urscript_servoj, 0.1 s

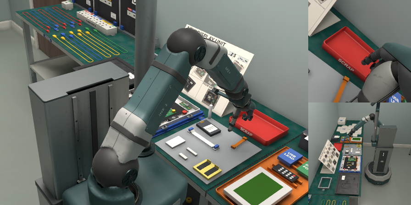R joints -96 36 99 9 7, -23 618 105, -7 0 -100, -1 100 0, 70, tips 15 -11 123, 15 105 124, 7 43 74. Torso joints 575. Base. Camera 643 -379 900, -65 55 -53, 62 78 4
servoj([-1.6762, 0.6225, 1.7194, 0.1537, 0.1166])
rq_move(68)
set_thumb([0.015, -0.011, 0.123])
set_index([0.015, 0.105, 0.124])
set_middle([0.007, 0.043, 0.074])
set_torso([0.575])
set_base([0.000, 0.000, 0.0000])

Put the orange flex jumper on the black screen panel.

servoj([-1.6771, 0.6227, 1.7190, 0.1541, 0.1167])
rq_move(67)
set_thumb([0.015, -0.012, 0.123])
set_base([0.010, 0.000, 0.0001])
